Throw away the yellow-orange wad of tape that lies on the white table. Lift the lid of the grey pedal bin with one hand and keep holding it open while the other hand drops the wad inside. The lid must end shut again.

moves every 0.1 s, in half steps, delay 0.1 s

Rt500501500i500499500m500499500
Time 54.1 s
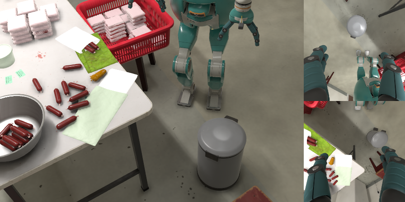C548 R479711572500600500597500476126t500425646i512574647m488574647e428679620 L571730528500600499403500525127t500575645i512426647m488426647e635686565

R489508494500502500500t500509500i500491500m500491500
R471520484500506500500t500512500i500488500m500488500
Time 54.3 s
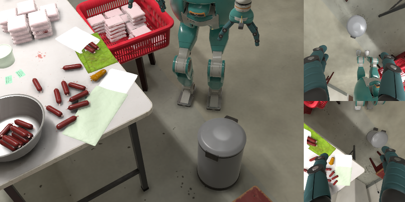C548 R479711571500600500597500476126t500426646i512573647m488573647e428679620 L571730528500600499403500525127t500575645i512426647m488426647e635686565

R449534474500510500500t500511500i500489500m500489500
R431544464500514500500t500508499i500490499m500490499
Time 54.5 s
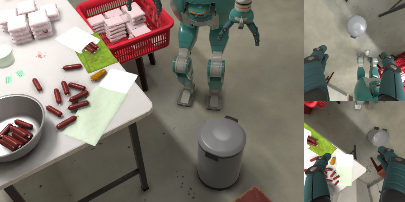C548 R475714569500600500596500473112t500435646i512564647m488564647e427681620 L571730528500600499403500525127t500575645i512426647m488426647e635686565

R423550458500516500500t500507500i500489500m500489500
R422552457500518500500t500506500i500489500m500489500
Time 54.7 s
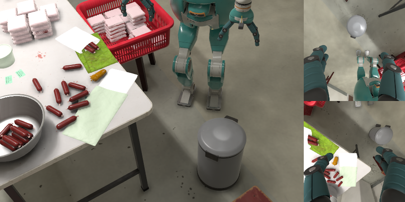C548 R467719565500600500595500468102t500439646i512558647m488558647e425684621 L571730528500600499403500525127t500575645i512426647m488426647e635686565

R422552457499518502500t500506500i500488500m500488500
R421552458499516502500t500507500i500490500m500490500e487520503
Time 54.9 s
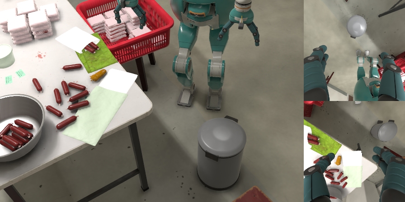C548 R459725560500600501592500462092t500443646i512552647m488552647e422687622 L571730528500600499403500525127t500575645i512426647m488426647e635686565

R421552458500516500500t500507500i500496500m500496500e490518502
R422552457500516500500t500508500i500496500m500496500
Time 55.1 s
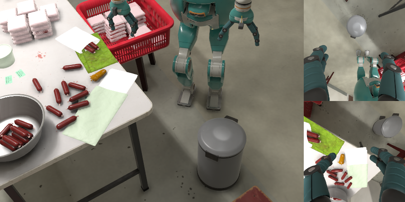C548 R450730556500600500590500456082t500447646i512546647m488546647e421690622 L571730528500600499403500525127t500575645i512426647m488426647e635686565

R423552458499518502500t500508500
R423550458499518502500t500504500i500493499m500493499
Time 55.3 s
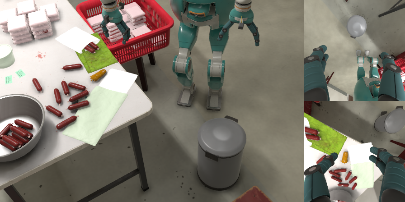C548 R442736551501600501587500451077t500451646i512545647m488545647e420692621 L571730528500600499403500525127t500575645i512426647m488426647e635686565

R421552458499516502500t500501500i500499500m500499500
R423552458499516502500t500502500
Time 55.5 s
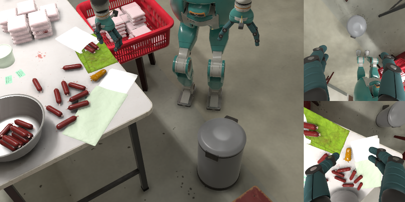C548 R434741546500600501584500445070t500454646i512541646m488541646e420695619 L571730528500600499403500525127t500575645i512426647m488426647e635686565

R428546462499516502500t500509499i500494500m500494500
R441540467500512500500t500502500i500501500m500501500
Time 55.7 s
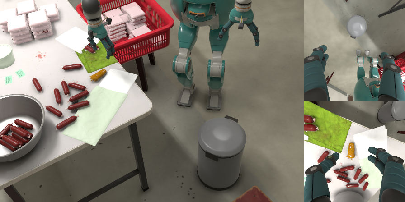C548 R426747542500600500580500440071t500454646i512542647m488542647e420698617 L571730528500600499403500525127t500575645i512426647m488426647e635686565

R455530476499508502500
R471520484499506502500t500497500
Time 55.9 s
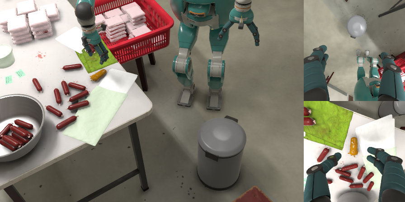C548 R420751538501600501578500437064t500458646i512540647m488540647e421700613 L571730528500600499403500525127t500575645i512426647m488426647e635686565

R484510492
hold
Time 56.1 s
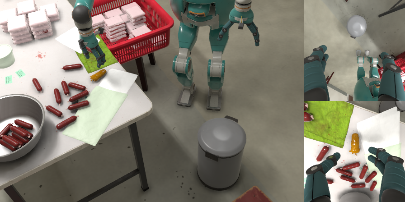C548 R417753537500600500576500435069t500456646i512542647m488542647e422702612 L571730528500600499403500525127t500575645i512426647m488426647e635686565

hold
hold
hold
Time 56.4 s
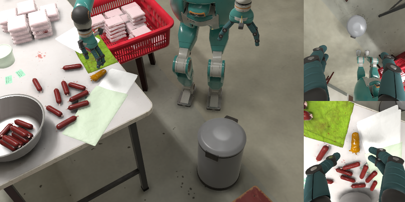C548 R417753537500600500576500435069t500456645i512542647m488542647e422702611 L571730528500600499403500525127t500575645i512426647m488426647e635686565

R501518498500504500500t500505500i500495500m500495500e500500500
R503540497500508500500e499504502
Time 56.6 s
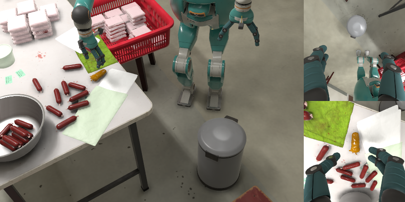C548 R417753537500600500576500435069t500456645i512542647m488542647e422702611 L571730528500600499403500525127t500575645i512426647m488426647e635686565

R503560497500510500500t500505500i500495500m500495500e494518501
R501568496500510500500t500505500i500495500m500495500e494526498
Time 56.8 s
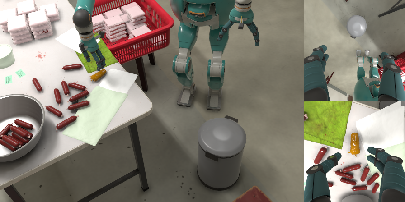C548 R417758536500600500574500433062t500460645i512539647m488539647e422702611 L571730528500600499403500525127t500575645i512426647m488426647e635686565

R500562497t500507499i500495499m500495499
R501548498t500503500i500498500m500498500
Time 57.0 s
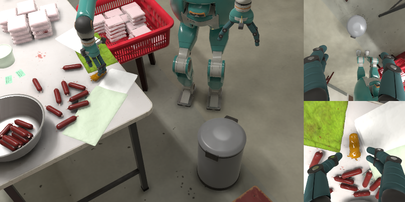C548 R417766536500600500572500430057t500462645i512537647m488537647e422705611 L571730528500600499403500525127t500575645i512426647m488426647e635686565

R500532500t500507499i500494499m500494499
R500522500t500499500i500500501m500500501
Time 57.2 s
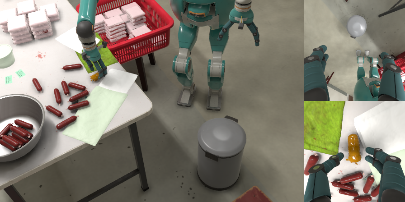C548 R417770536500600500571500430053t500465645i512535646m488535646e421707611 L571730528500600499403500525127t500575645i512426647m488426647e635686565

R500512500
hold
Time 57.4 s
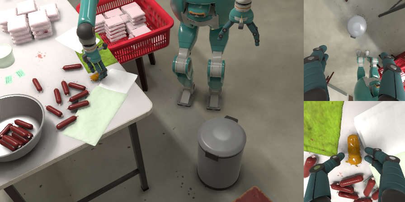C548 R417772536500600500571500430049t500467645i512533646m488533646e421708611 L571730528500600499403500525127t500575645i512426647m488426647e635686565

Ri500501500m500501500
R500500500
hold
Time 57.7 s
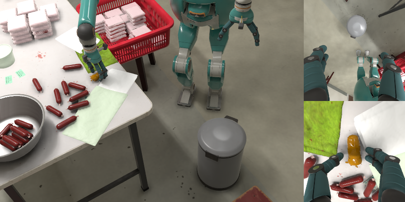C548 R417773536500600500571500430053t500465645i512535647m488535647e421708611 L571730528500600499403500525127t500575645i512426647m488426647e635686565

hold
Rt500517501i500487501m500487501
Rt500516502
Rt500516501i500487500m500487500
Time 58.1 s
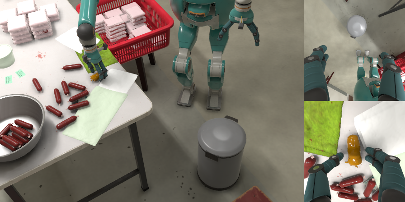C548 R417773536500600500571500430049t500467645i512533647m488533647e421708611 L571730528500600499403500525127t500575645i512426647m488426647e635686565

Rt500518498i500485499m500485499
Rt500520496i500485498m500484498
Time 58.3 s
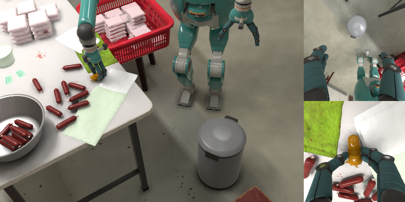C548 R417773536500600500571500430029t500478647i512524648m488525648e421708611 L571730528500600499403500525127t500575645i512426647m488426647e635686565

Rt500522494i500485497m500485497
Ri500483496m500484496
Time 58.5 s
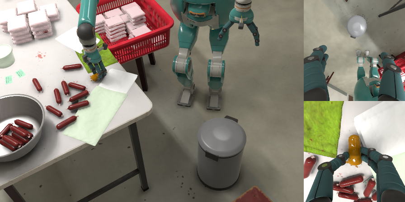C548 R417772536500600500571500430026t500480648i512522649m488524649e421708611 L571730528500600499403500525127t500575645i512426647m488426647e635686565

Ri500483495
hold
hold
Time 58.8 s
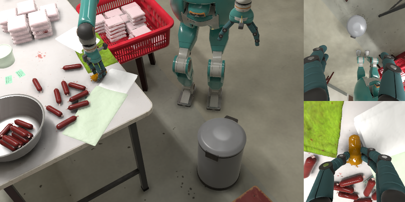C548 R417772536500600500571500430025t500481648i512522649m488525649e421708611 L571730528500600499403500525127t500575645i512426647m488426647e635686565

R500490500
R500474500
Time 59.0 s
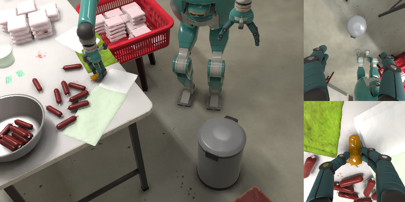C548 R417772536500600500571500430025t500481648i512522649m488525649e421708611 L571730528500600499403500525127t500575645i512426647m488426647e635686565

R500446500
R499426502t500512495i500489496m500490497
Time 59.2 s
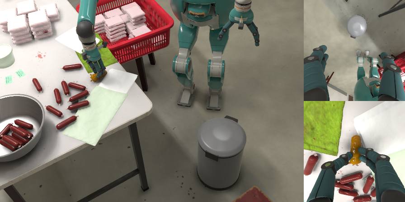C548 R417768536500600500572500430004t500493645i512512647m488515647e421707611 L571730528500600499403500525127t500575645i512426647m488426647e635686565

R499420502t500505498i500495499m500496499e510466500
R500430500i500497499
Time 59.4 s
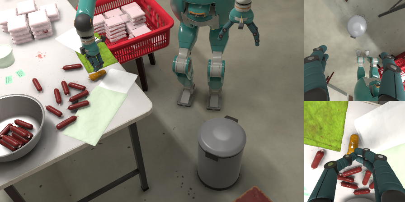C548 R417760536500600500572500430000t500499642i512508645m488510646e422705611 L571730528500600499403500525127t500575645i512426647m488426647e635686565

R500458500
R500488500500500500500
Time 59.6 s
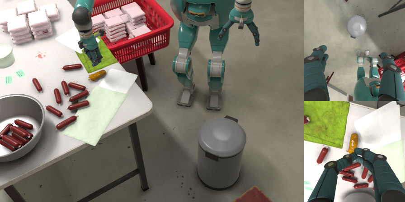C548 R417753536500600500572500430000t500499642i512507645m488510646e423701611 L571730528500600499403500525127t500575645i512426647m488426647e635686565

hold
hold
Rt500487503i500511501m500510501
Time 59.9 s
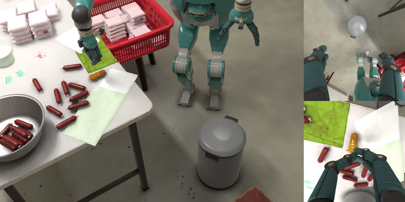C548 R417752536500600500571500430000t500499642i512507645m488509646e423701611 L571730528500600499403500525127t500575645i512426647m488426647e635686565

R500500500t500484503i500512501m500512501
Rt500483502i500512501m500512501
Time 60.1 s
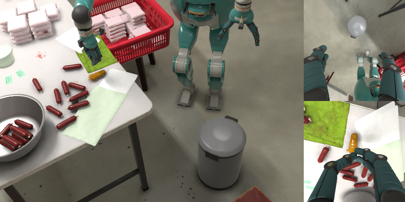C548 R417752536500600500571500430000t500495644i512511645m488513646e423701611 L571730528500600499403500525127t500575645i512426647m488426647e635686565

Rt500483501i500513501m500513500
Rt500482500i500514500m500514500
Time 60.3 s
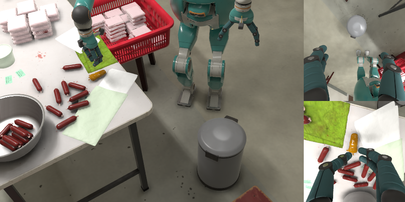C548 R417752536500600500571500430018t500484645i512518646m488520647e423701611 L571730528500600499403500525127t500575645i512426647m488426647e635686565

Rt500484500i500513500m500511500
Rt500490500
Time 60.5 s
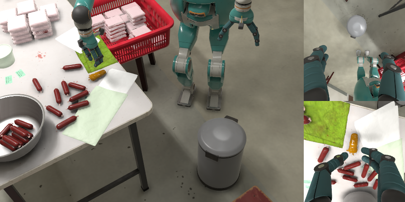C548 R417752536500600500571500430037t500473645i512526647m488528647e423701611 L571730528500600499403500525127t500575645i512426647m488426647e635686565

hold
hold
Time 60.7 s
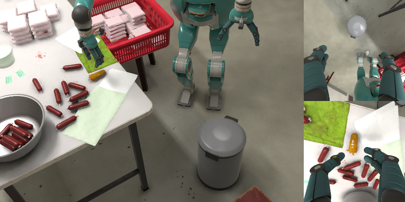C548 R417752536500600500571500430048t500467645i512532646m488532647e423701611 L571730528500600499403500525127t500575645i512426647m488426647e635686565

hold
R499510502500508500500t500497500i500502500m500503500
R497520500500516500500
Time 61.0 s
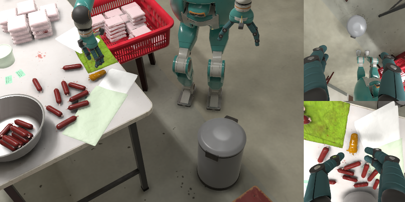C548 R417752536500600500571500430049t500467645i512533646m488532647e423701611 L571730528500600499403500525127t500575645i512426647m488426647e635686565

R496530502500524500500i500502500m500502500
R497538503500528500500
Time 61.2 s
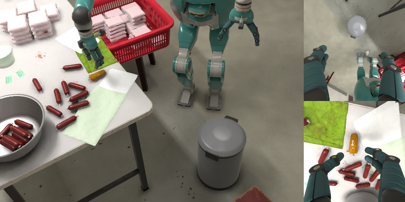C548 R417754536500600500567500426052t500465645i512534646m488534647e423702611 L571730528500600499403500525127t500575645i512426647m488426647e635686565

R496546505500526500500
R495552503500522500500
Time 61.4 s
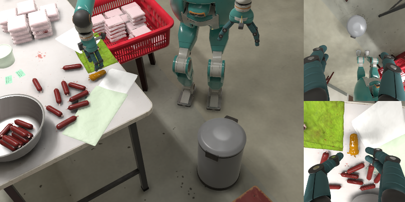C548 R417758537500600500560500420053t500464645i512534646m488535647e422703611 L571730528500600499403500525127t500575645i512426647m488426647e635686565

R497550500500514500500
R500546500e497512500
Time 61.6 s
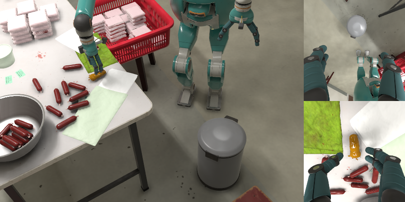C548 R416764537500600500552500415054t500464645i512534646m488535647e421705612 L571730528500600499403500525127t500575645i512426647m488426647e635686565

R502536501e498506499
R500524500
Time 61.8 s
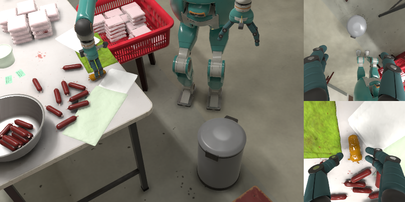C548 R416769537500600500550500413054t500464645i512534646m488535647e420707612 L571730528500600499403500525127t500575645i512426647m488426647e635686565

R500514500
R500508500
